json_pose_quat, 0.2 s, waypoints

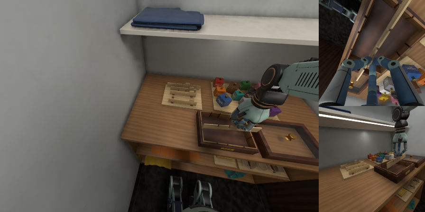R 354 -97 136, 1 -9 -100, 100 1 1, 0, tips 0 -9 146, 5 5 144, -5 5 144. Base. Camera 64 222 565, 62 10 -78, 16 -99 0
{"arm": {"position": [0.354, -0.097, 0.136], "rotation": [0.033, 0.703, 0.710, -0.028], "gripper": 0.000, "thumb": [0.000, -0.009, 0.146], "index": [0.005, 0.005, 0.144], "middle": [-0.005, 0.005, 0.144]}, "base": [0.000, 0.000, 0.000]}

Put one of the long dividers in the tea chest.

{"arm": {"position": [0.351, -0.101, 0.135], "rotation": [0.033, 0.702, 0.710, -0.031], "gripper": 0.019, "thumb": [0.000, 0.013, 0.131], "index": [-0.018, -0.010, 0.125], "middle": [0.018, -0.010, 0.125]}}
